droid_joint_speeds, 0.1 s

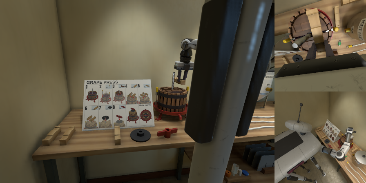R joints 79 105 -82 105 -79 86 36, 710 -199 264, 15 -2 -99, -13 -99 0, 27. Torso joints 677. Base. Camera -17 314 407, 93 -26 -26, -27 -96 1

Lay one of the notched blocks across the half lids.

[-0.02, -0.05, -0.09, 0.07, -0.08, -0.08, 0.07, 1.00, 0.000, 0.000, 0.000, 0.00]
